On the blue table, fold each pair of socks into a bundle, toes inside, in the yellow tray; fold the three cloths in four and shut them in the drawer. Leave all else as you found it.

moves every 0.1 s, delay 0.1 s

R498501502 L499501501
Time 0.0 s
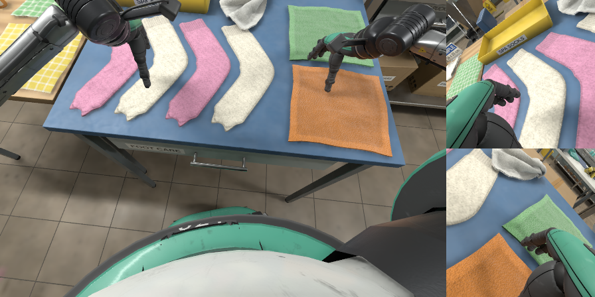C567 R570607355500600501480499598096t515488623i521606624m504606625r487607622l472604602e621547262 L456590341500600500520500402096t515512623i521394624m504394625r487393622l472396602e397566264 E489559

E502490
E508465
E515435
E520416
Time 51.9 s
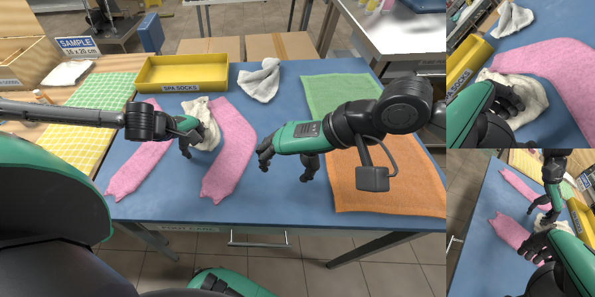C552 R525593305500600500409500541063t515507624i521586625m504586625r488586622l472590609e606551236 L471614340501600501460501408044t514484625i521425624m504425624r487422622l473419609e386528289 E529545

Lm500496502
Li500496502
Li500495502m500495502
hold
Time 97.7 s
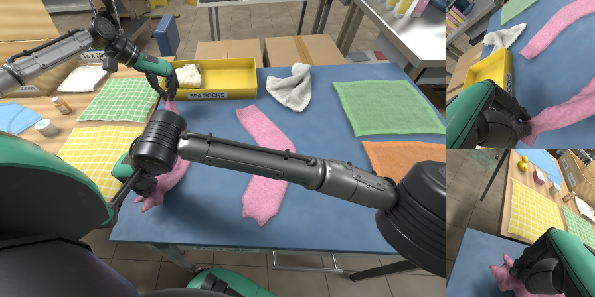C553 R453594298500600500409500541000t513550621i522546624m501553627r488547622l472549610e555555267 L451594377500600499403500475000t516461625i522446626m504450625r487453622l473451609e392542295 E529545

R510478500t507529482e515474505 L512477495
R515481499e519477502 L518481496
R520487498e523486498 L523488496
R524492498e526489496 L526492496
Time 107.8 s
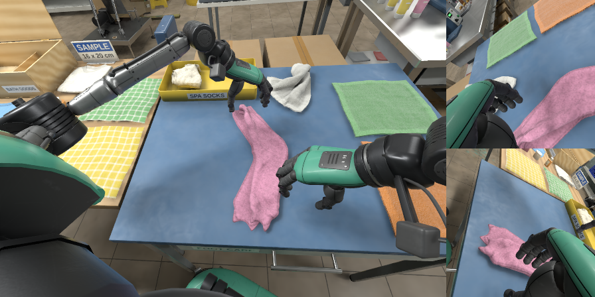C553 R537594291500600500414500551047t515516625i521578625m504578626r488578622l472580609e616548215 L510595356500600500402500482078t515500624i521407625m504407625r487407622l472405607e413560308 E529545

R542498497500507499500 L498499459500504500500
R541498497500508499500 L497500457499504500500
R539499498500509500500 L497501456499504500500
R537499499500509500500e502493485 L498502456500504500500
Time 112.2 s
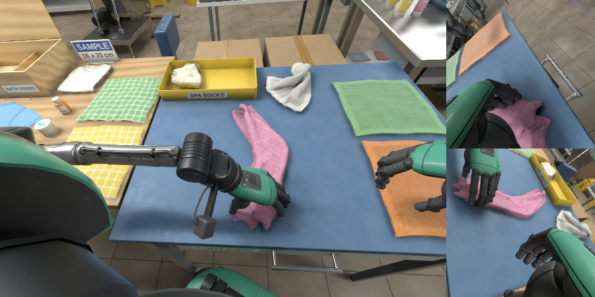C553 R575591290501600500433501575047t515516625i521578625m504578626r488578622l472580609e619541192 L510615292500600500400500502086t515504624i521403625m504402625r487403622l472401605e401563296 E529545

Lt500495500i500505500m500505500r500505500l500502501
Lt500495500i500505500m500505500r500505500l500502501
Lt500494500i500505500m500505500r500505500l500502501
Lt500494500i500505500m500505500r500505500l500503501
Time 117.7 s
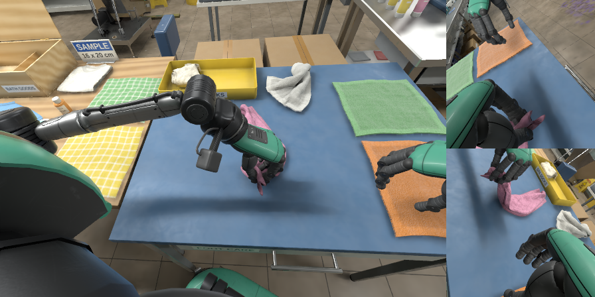C553 R575591290501600500433501575047t515516625i521578625m504578626r488578622l472580609e619541192 L515597307499599484400500502004t515467625i522449626m506447626r487451623l472451609e406561303 E529545

L506497525486500500500
L506500526486499500500
L505503526486499500500
L504504526486499500500
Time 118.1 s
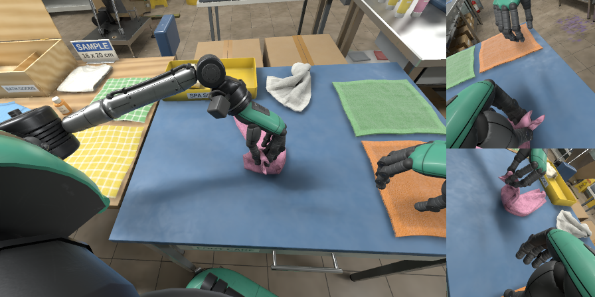C553 R575591290501600500433501575047t515516625i521578625m504578626r488578622l472580609e619541191 L517597318500593463400500502004t515467625i522449626m506447626r487451623l472451609e414564306 E529545

L504505526486499500500
L504505526486499500500
L503508525486499501500
L502511524486499501500
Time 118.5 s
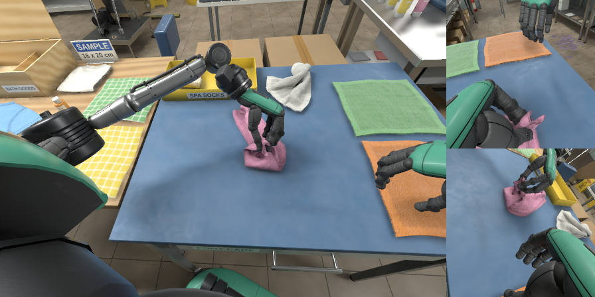C553 R575591290501600500433501575047t515516625i521578625m504578626r488578622l472580609e619541191 L519599328500584446400500500004t515467625i522449626m506447626r487451623l472451609e423568309 E529545

L502515521487498500500
L502517518488498500500
L500518514491499500500
L500516511493499500500
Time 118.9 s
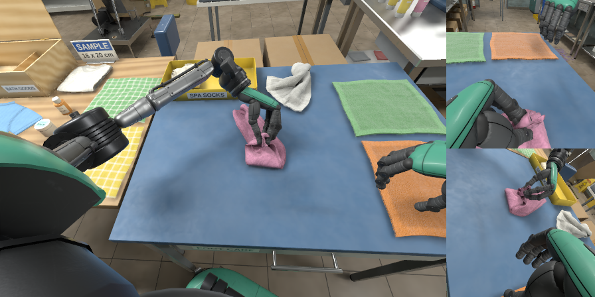C553 R575591290501600500433501575047t515516625i521578625m504578626r488578622l472580609e619541191 L520606336501572431400500498004t515467625i522449626m506447626r487451623l472451609e433571311 E529545

L500512507496499500500
L499508503498499500500
L499505501499499500500
hold
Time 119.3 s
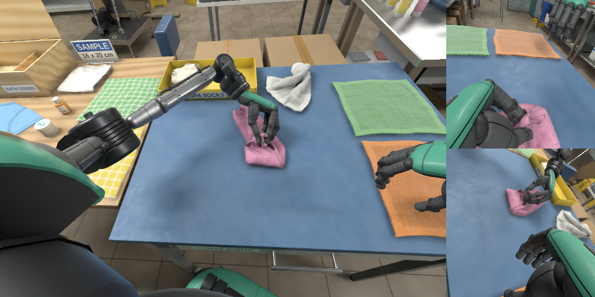C553 R575591290501600500433501575047t515516625i521578625m504578626r488578622l472580609e619541192 L520608338502569428400500497004t515467625i522449626m506447626r487452623l472451609e437572311 E529545

L499501498
hold
hold
L499500501498500500500t505458479i496524488m499512494
L498500503496500500500t503472488i498512495m498502497r500492501l497492502
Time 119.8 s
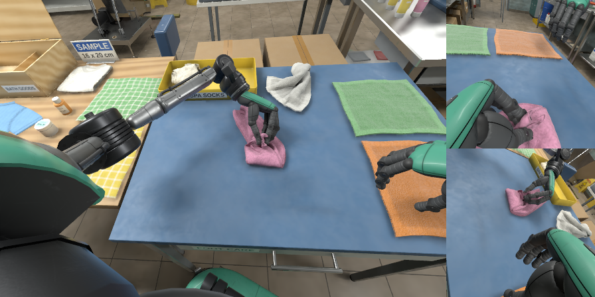C553 R575591290501600500433501575047t515516625i521578625m504578626r488578622l472580609e619541192 L520608339502569427400500497004t515467625i522449626m506447626r487452622l472451609e438571311 E529545

L498500503495500500500t500500498i499488500m498484500r499480501l497479502
L498499503496500500500t500520499i500471500m498474500r498468499l500467500
L499498503496500499500t500526500i499470499m500478500r501475499
L499499502496500499500t500523500i499479498m500484499r502488499
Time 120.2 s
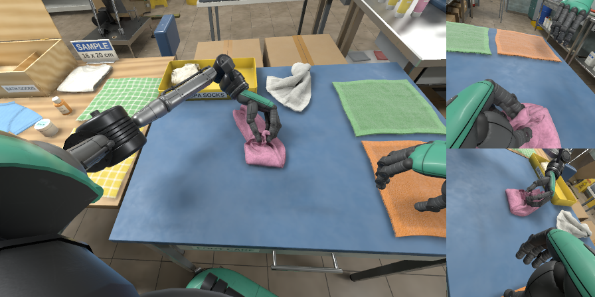C553 R575591290501600500433501575047t515516625i521578625m504578626r488578622l472580609e619541191 L520608340502563423400500497043t515481625i522424626m504424626r486422622l471420611e441571312 E529545

L498500500497500500500t500509500i499493499m500493499r502494499l502495498
L499499499t500502500
Lt500499500i500501500
Ll500499500
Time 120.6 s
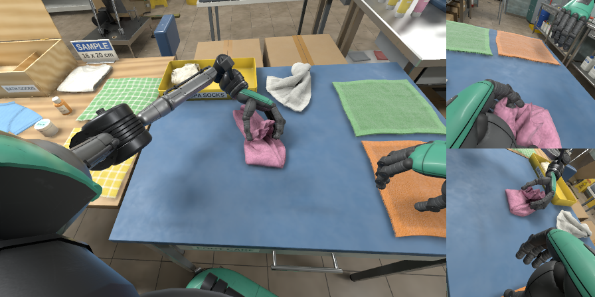C553 R575591290501600500433501575047t515516625i521578625m504578626r488578622l472580609e619541191 L520607341502561421400500497059t515490624i521416625m504417625r488417622l473415609e443570312 E529545

hold
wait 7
L499495501503499500500t500502500i500497500m500498500r500498500l500499500
L498489504506498500500
L498481506509497500500e499487507
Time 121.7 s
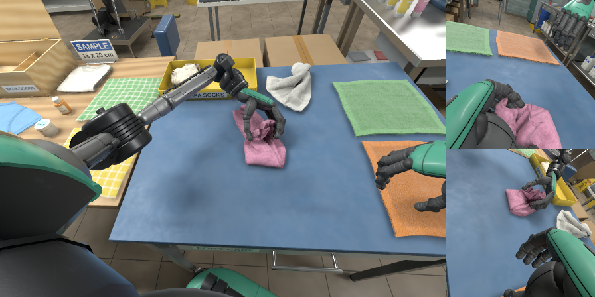C553 R575591290501600500433501575047t515516625i521578625m504578626r488578622l472580609e619541191 L520606342503563423400500497060t515490624i521416625m504416625r488415621l473414609e441570313 E529545

L498478507511496500500l500499500
L498480505513495501500
L497485500514493501500l500499500
L497488495513491501500
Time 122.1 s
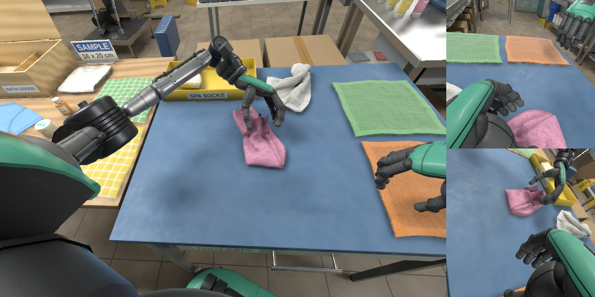C553 R575592290501600500433501575047t515516625i521578625m504578626r488578622l472580609e619541192 L519598346507578437401500489062t515491624i521415625m504415625r488414621l472412609e432566313 E529545

L497490492512490502500
L497491491511489502500
L497493490511488502500
L497494489510487502500
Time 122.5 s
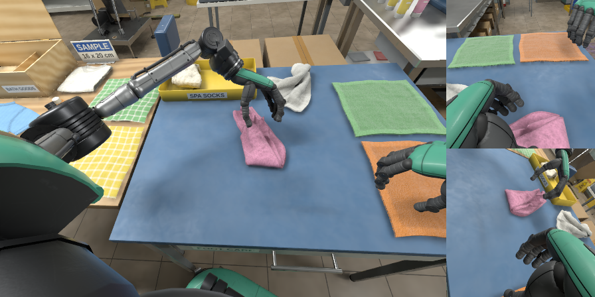C553 R575591290501600500433501575047t515516625i521578625m504578626r488578622l472580609e619541192 L519594344512586451403500475062t515491624i521415625m504415625r488414621l472412609e420563310 E529545

L497495488509487503500
L497496488508487503500
L498497488508487503500
L498497488508487504500
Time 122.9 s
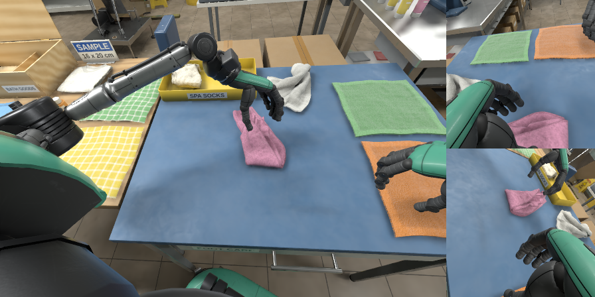C553 R575591290501600500433501575047t515516625i521578625m504578626r488578622l472580609e619541192 L518592339516593468411500455062t515491624i521415625m504415625r488414621l472412609e411559307 E529545

L498498488507486504500
L499499489507486504500
L499500488506486505500
L499500489506486505500
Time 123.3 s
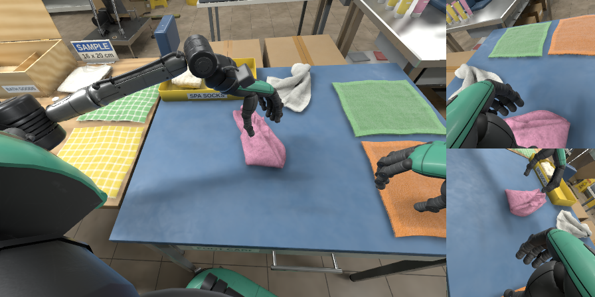C553 R575591290501600500433501575047t515516625i521578625m504578626r488578622l472580609e619541192 L518592335515597481422500438062t515491624i521415625m504415625r488414621l472412609e408557306 E529545

L500500489506486505500
L500501488505486505500
L500501489504485505500
L501502489504485505500
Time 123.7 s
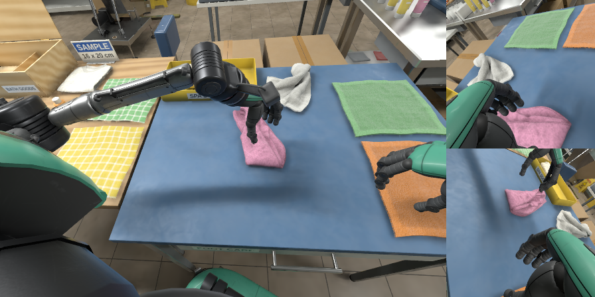C553 R575591290501600500433501575047t515516625i521578625m504578626r488578622l472580609e619541192 L518592331511599491437500422062t515491624i521415625m504415625r488414621l472412609e411560307 E529545

L501503488504485505500e524510510
L501503488503485505500
L501503489503486505500
L501503490502487505500
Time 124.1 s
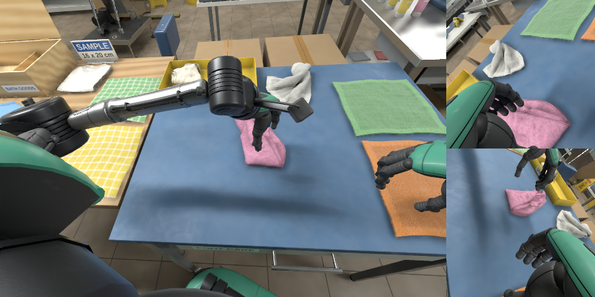C553 R575591290501600500433501575047t515516625i521578625m504578626r488578622l472580609e619541191 L518593327505600498456500410062t515491624i521415625m504415625r488414621l472412609e420563310 E529545

L501503491502489504500
L501503493501492503500
L500503495500495502500
L499502497500497501500
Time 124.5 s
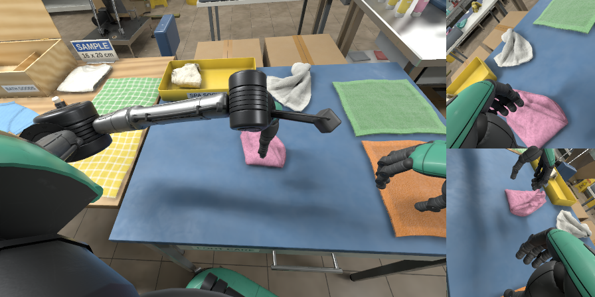C553 R575591290501600500433501575047t515516625i521578625m504578626r488578622l472580609e619541191 L518594325500600500468500405062t515491624i521415625m504415625r488414621l472412609e426566311 E529545

hold
hold
L500504501501499500500t500497500i500504500m500503500r500503500l500504500
L500509502501497499500t500496500i500503500m500501500r500505500l500505500
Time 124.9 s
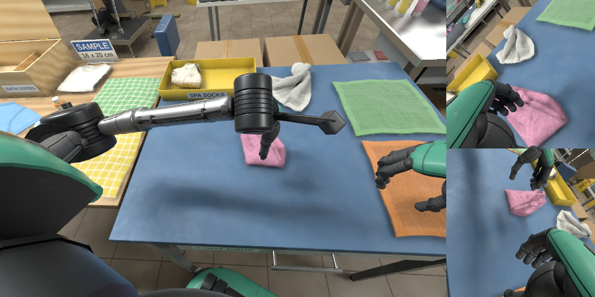C553 R575591290501600500433501575047t515516625i521578625m504578626r488578622l472580609e619541192 L518594325500600500469500405060t515491624i521415625m504415625r488415621l473413609e427567311 E529545

L500514503501496499500t501483499i500509500m500504500
L500517504502495500500t500499500i500501500m500501500
L500520503502495500500t500487498i500508499m500505499
L500523501502496499500t499506500i500498500m500502500
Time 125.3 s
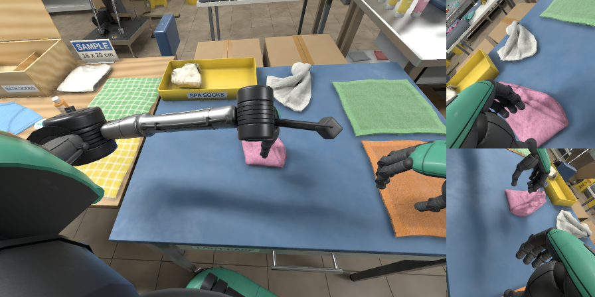C553 R575591290501600500433501575047t515516625i521578625m504578626r488578622l472580609e619541191 L519600327500600502475502403048t516483624i521421625m504418625r488419621l473417609e427569310 E529545

L500525500502497499500
L499524499503497499500i500496501
L499521499
L499518499501499500500
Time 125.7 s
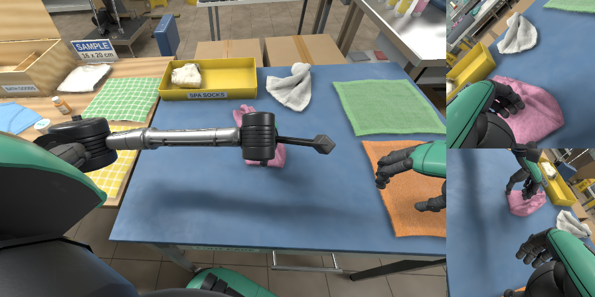C553 R575591290501600500433501575047t515516625i521578625m504578626r488578622l472580609e619541191 L519610327501600505480506402052t515486624i521419625m504420625r488419621l473417609e427573307 E529545

L500513499e504501500
L500509499501500500500
L499505499
L499504498500500500500
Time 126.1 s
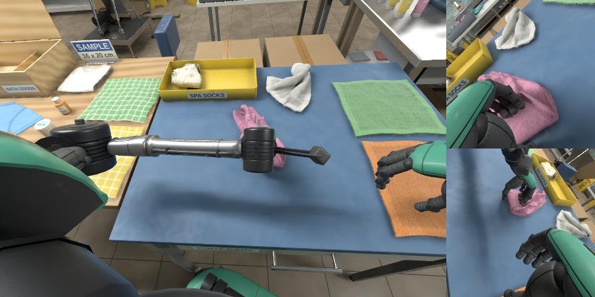C553 R575591290501600500433501575047t515516625i521578625m504578626r488578622l472580609e619541192 L519614328501600507480507402052t515487624i521420626m504420625r488419621l473417609e427573307 E529545

Lm500499501
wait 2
Lt500497500i500503499m500502500r500503500l500504500
Lt500495500i500505499m500505500r500505500l500506500
Lt500495500i500505500l500506500
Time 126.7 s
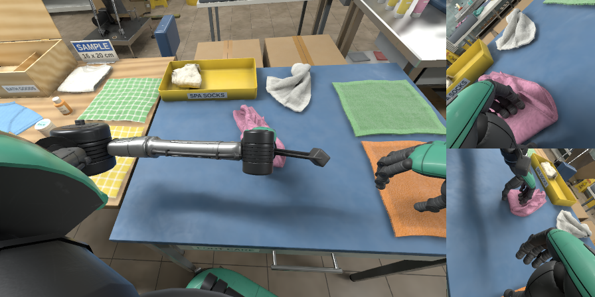C553 R575591290501600500433501575047t515516625i521578625m504578626r488578622l472580609e619541192 L519614327502600508481508402050t515486624i521421625m504421625r488421621l473419609e427573307 E529545

Lt500496500i500504500m500504500r500505500l500506500
Lt500496500i500504500m500504500r500505500l500506500
Li500505500m500504500r500505500l500506500
Lt500496500m500504500r500505500l500505500
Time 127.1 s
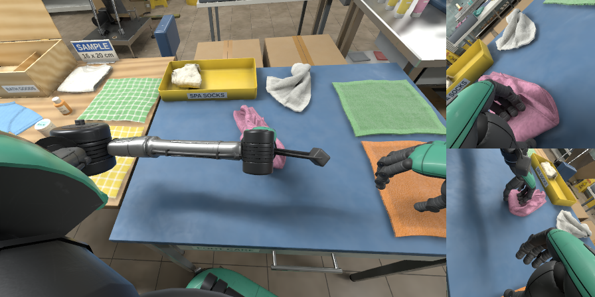C553 R575591290501600500433501575047t515516625i521578625m504578626r488578622l472580609e619541192 L519614328502600508481508402039t515480624i521425625m504426625r488428622l473428609e427573307 E529545

Lt500496500i500504500m500504501r500505500l500505500
Lt500496500i500505500m500504501r500505500l500505500
Lt500496500m500504500r500505500l500505500
Lt500496500i500505500m500505500r500505500l500505500
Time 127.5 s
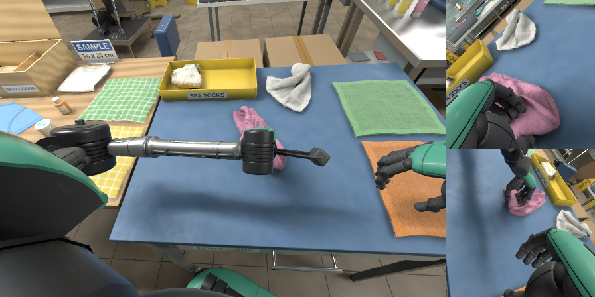C553 R575591290501600500433501575047t515516625i521578625m504578626r488578622l472580609e619541192 L519614328502600508481508402031t515475624i521429625m504430625r488434622l473435609e427573307 E529545

Lt500496500i500505500r500505500l500505500
Lt500496500i500505500m500504501r500505500l500505500
Lt500496500i500505500m500504501r500505500l500505500
Lt500496500i500505500m500504500r500505500l500505500
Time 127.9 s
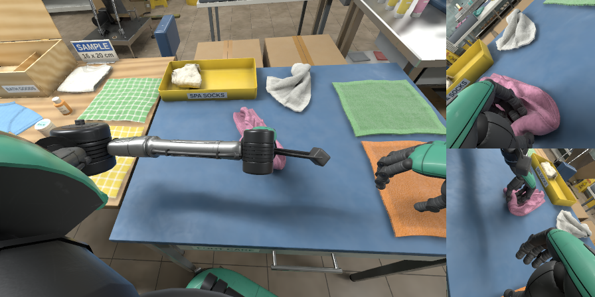C553 R575591290501600500433501575047t515516625i521578625m504578626r488578622l472580609e619541192 L519614328502600508481508402022t515471624i521434626m504434625r488440622l472441609e427573307 E529545

Lt500495500i500506500m500505500r500505500l500505500
Lt500495500i500506500m500505500r500505500l500505500
Lt499495500i500507500r500506500l500505500
Lt499494499i500507499m500505500r500506500l500505500
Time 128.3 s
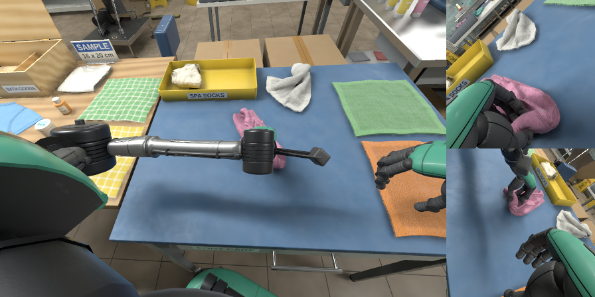C553 R575591290501600500433501575047t515516625i521578625m504578626r488578622l472580609e619541192 L519614328502600508481508402014t516468625i521438626m504439625r488445622l472447609e427573307 E529545

Lt499493499i500508499m500505500r500506499
Li500503499m500505500r500506499
Lt500498499m500505500
Lt500496499i500504499m500501500r500499499l500498500
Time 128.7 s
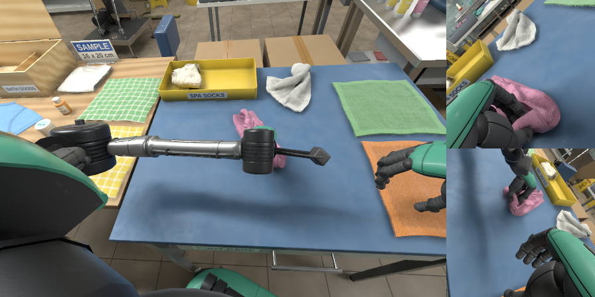C553 R575591290501600500433501575047t515516625i521578625m504578626r488578622l472580609e619541192 L519614328502600508481508402010t516467625i521441626m504443626r487451622l472451609e427573307 E529545

Lt501481494i499512497m500504498l500496500
Lt503467486i499518493m501507496l500497500
Lt505460479i499523489m501510495
Li499524489m501510495r500502500
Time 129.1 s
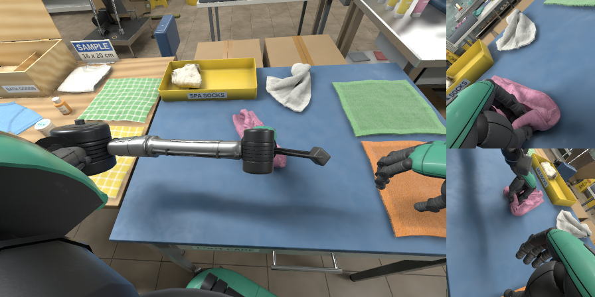C553 R575591290501600500433501575047t515516625i521578625m504578626r488578622l472580609e619541192 L519614328502600508480508402004t516462624i520443626m504444625r487448622l472448609e427573307 E529545

hold
hold
Lt505464480i500524489
Ll500501500
Lm500511495
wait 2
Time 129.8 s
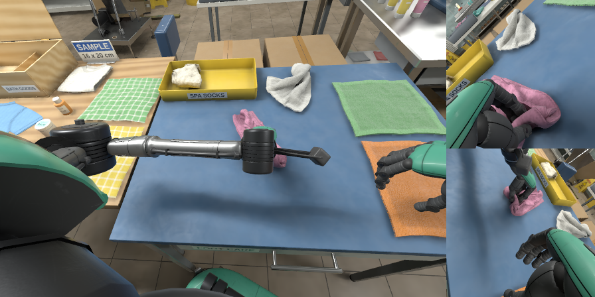C553 R575591290501600500433501575047t515516625i521578625m504578626r488578622l472580609e619541192 L519614327502600508480508402003t517461624i522443626m504444625r487448622l473448609e427573307 E529545

L499501499t504463480
L499497500
L499490502498500500500
L499484504
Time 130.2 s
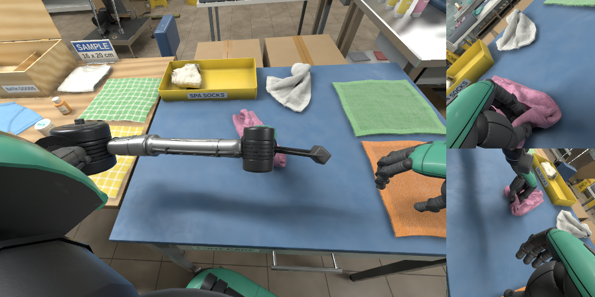C553 R575591290501600500433501575047t515516625i521578625m504578626r488578622l472580609e619541191 L519611328502600506481506402003t517461624i522442626m503444625r487448622l473448609e427573307 E529545

L498480507498500501500
L498478509497500501500
L498479511497500501500
L498480513496500501500
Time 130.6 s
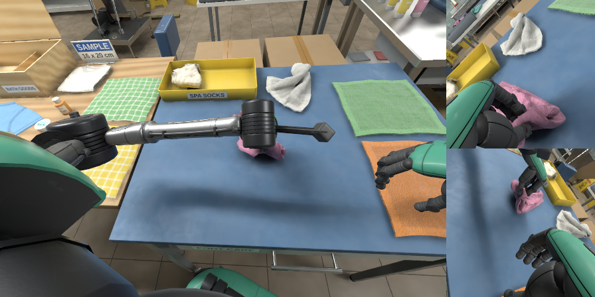C553 R575591290501600500433501575047t515516625i521578625m504578626r488578622l472580609e619541192 L518603332501600502481502402003t517461624i522442626m503444625r487448622l473448609e427570310 E529545

L498483516495499501500
L497485518494498501500
L496487519494497501500e508490508
L495489521494496501500
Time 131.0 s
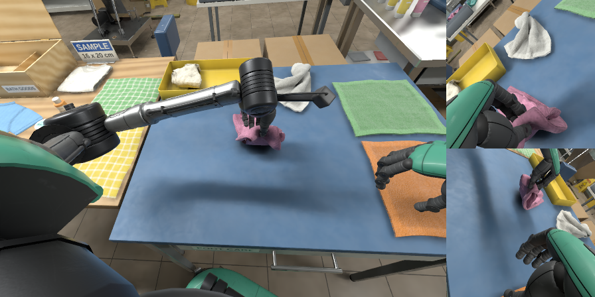C553 R575591290501600500433501575047t515516625i521578625m504578626r488578622l472580609e619541192 L517596339499600494483494402003t517461624i522443626m503444625r487448622l473448609e428566312 E529545

L495493523493496501500
L495496524493496501500
L495500524493497501500
L495503524492497501500r501502499
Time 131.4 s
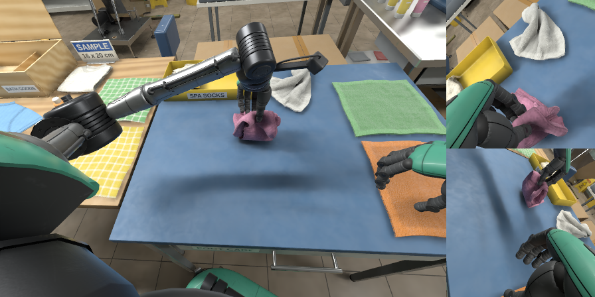C553 R575591290501600500434501575047t515516625i521578625m504578626r488578622l472580609e619541192 L515594349498599483489483402003t516461624i522443626m503444625r487448622l473448609e430563314 E529545

L495505524492497501500
L496506523492497501500
L496508523492496500500
L496510522493496500500
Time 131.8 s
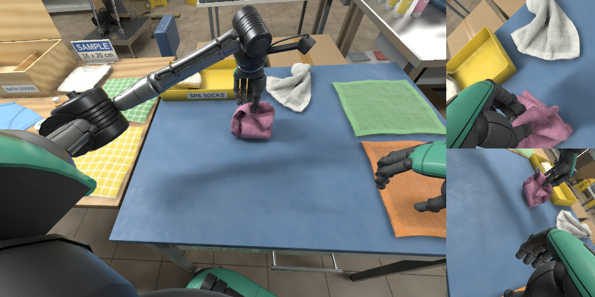C553 R575591290501600500433501575047t515516625i521578625m504578626r488578622l472580609e619541192 L514597361499595469494469405003t516461624i522443626m503444625r487449622l473448609e434562315 E529545

L495514519494496500500
L496516516494496500500
L497516513495496500500
L497515510497497500500
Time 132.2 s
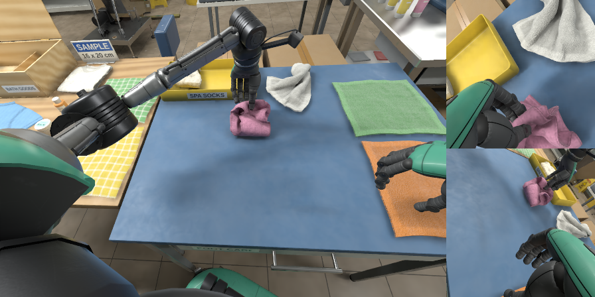C553 R575591290501600500433501575047t515516625i521578625m504578626r488578622l472580609e619541191 L513603367500592461499461408003t516461624i522443626m503444625r487449622l473448609e439563316 E529545

L498512506498498500500
L498508503
L499504500500499500500
hold
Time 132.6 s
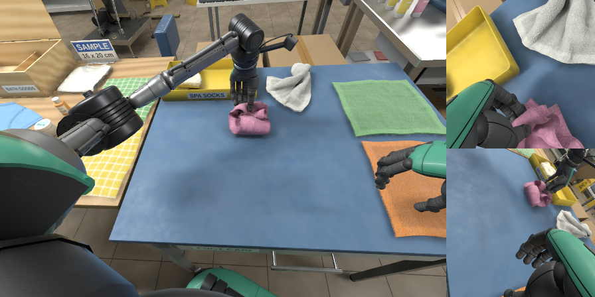C553 R575591290501600500433501575047t515516625i521578625m504578626r488578622l472580609e619541191 L512606369501591459501459409003t516461624i522443626m503444625r487449622l473448609e440563316 E529545

hold
hold
hold
hold
L499500498
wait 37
L499499500t504464480
L499498501t502479490i498512495m501501498r499492501l498492502
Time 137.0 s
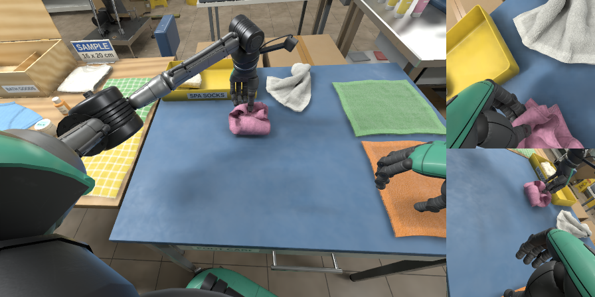C553 R575591290501600500433501575047t515516625i521578625m504578626r488578622l472580609e619541192 L512606369501591459501459409003t516461624i522443626m503444625r487449622l473448609e440563316 E529545

L500497502t499510501i499487500m500482501r499475502l498481503
L500498502t499533501i499471499m500470500r499466499l500470501
Lt499537501i500472500m500474500r501474498l501476499
Lt500526499i500481499m500485499l502482497
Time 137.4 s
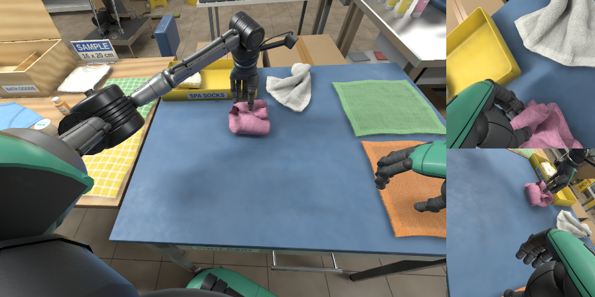C553 R575591290501600500433501575047t515516625i521578625m504578626r488578622l472580609e619541192 L512605370501591459501459409055t515487625i521418626m504416626r486416622l471419611e441563316 E529545

L499500498t500509499i500493499r501495499l501490498
Lt500501500l501494498
hold
hold
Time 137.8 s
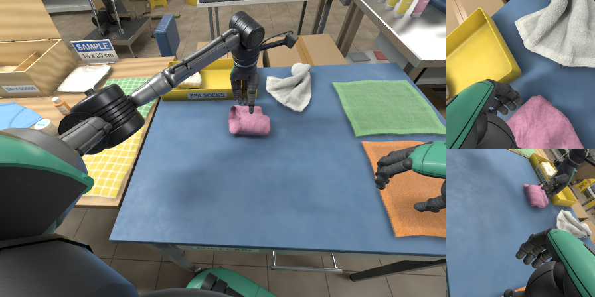C553 R575591290501600500433501575047t515516625i521578625m504578626r488578622l472580609e619541192 L512605370501591459501459409069t515495625i521412625m504411625r487411621l473411609e441563316 E529545

Li500501500
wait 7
L499497498502499500500
L499493498505499500500
L499488498509498500500
L499485497511497500500
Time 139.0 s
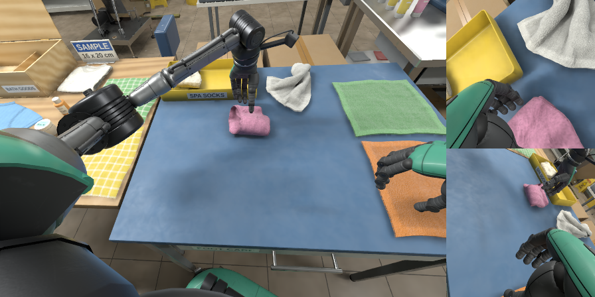C553 R575591290501600500433501575047t515516625i521578625m504578626r488578622l472580609e619541191 L512603370501593464502464407069t515495625i521412625m504411625r487411621l473411609e439562316 E529545

L499484497511496500500
L499486498510497500500
L499490498508498501500
L499493498505499501500e505496503
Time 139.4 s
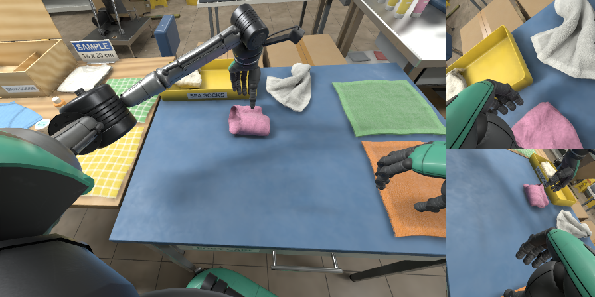C553 R575591290501600500433501575047t515516625i521578625m504578626r488578622l472580609e619541192 L512596371502598480507480402069t515495625i521412625m504411625r487411621l473411609e436562316 E529545

L500496498502499500500
L499499499
hold
hold
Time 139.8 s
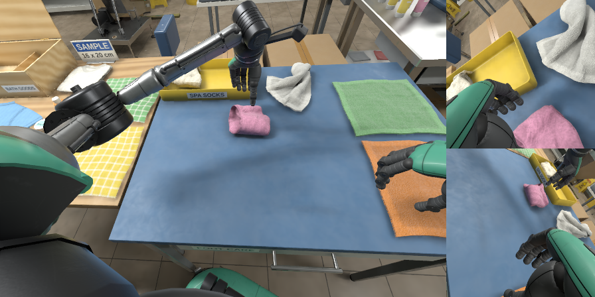C553 R575591290501600500433501575047t515516625i521578625m504578626r488578622l472580609e619541191 L512595371502598482508482402069t515495625i521412625m504411625r487411621l473411609e436561316 E529545

L499504499501500500500
L499508499
L499513498501499500500
L499517498501499500500
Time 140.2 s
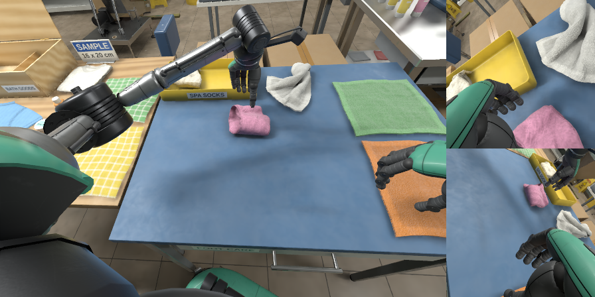C553 R575591290501600500433501575047t515516625i521578625m504578626r488578622l472580609e619541191 L512598371502599483509483402069t515495625i521412625m504411625r487411621l473411609e435562316 E529545

L500519498502499500500
L500520499
L500522498502499500500
L499521499
